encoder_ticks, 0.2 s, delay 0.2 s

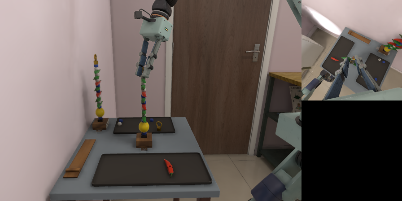R joints 50 25 20 84 17 65 -79, 543 -232 1045, 33 27 -91, 64 -77 0, 24. Torso joints 286. Camera 598 501 1170, -10 -95 -30, -99 11 0
2621,2334,2273,3005,2244,2790,1151,24,286

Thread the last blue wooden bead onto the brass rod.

2636,2324,2272,3006,2248,2804,1138,32,286
